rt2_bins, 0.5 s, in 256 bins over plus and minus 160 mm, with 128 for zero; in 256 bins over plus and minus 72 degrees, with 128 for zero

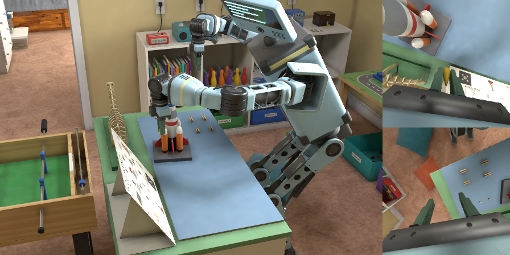R 417 -302 270, 0 0 -100, 0 100 0, 59. L 627 237 200, 0 0 -100, -29 96 0, 17. Base. Camera 652 1841 1096, -8 -87 -48, -100 9 0

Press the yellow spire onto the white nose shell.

0 128 128 128 128 128 128 117 115 92 213 129 128 136 254 128 128 128
